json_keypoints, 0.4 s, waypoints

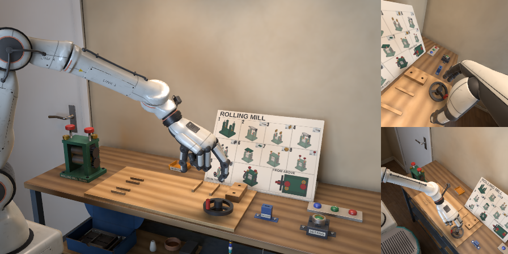R 504 -417 149, 18 0 -98, 0 -100 0, 115, tips 21 -2 177, 34 135 179, 9 134 178, -14 57 93, -30 56 85. Base. Camera -478 -842 609, 87 42 -28, 43 -90 0
{"arm": {"points": [483.1, -416.1, 266.9, 504.1, -348.9, 148.4, 504.3, -484.4, 149.0], "thumb": [20.8, -2.2, 176.9], "index": [33.9, 134.7, 178.6], "middle": [9.0, 134.4, 178.2], "ring": [-13.7, 57.4, 93.2], "little": [-30.4, 55.6, 84.7]}, "base": [0.0, 0.0, 0.000]}

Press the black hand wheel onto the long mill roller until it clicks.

{"arm": {"points": [478.2, -475.6, 222.6, 498.2, -407.2, 104.6, 499.7, -542.8, 104.2], "thumb": [20.9, -2.1, 176.9], "index": [33.8, 134.9, 178.6], "middle": [9.0, 134.6, 178.2], "ring": [-13.8, 57.5, 92.7], "little": [-29.7, 55.6, 84.0]}, "base": [0.1, 0.1, 0.000]}
